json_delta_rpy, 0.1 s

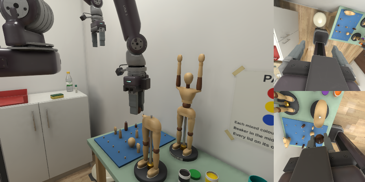R 334 -357 225, 1 0 -100, -93 -36 -1, 30. L 401 103 490, 0 0 -100, 0 -100 0, 94. Base. Camera 24 -757 400, 60 77 -21, 79 -61 0

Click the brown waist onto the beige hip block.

{"right": {"position": {"x": 3.2, "y": -17.9, "z": 8.3}, "grip": 0.01}}
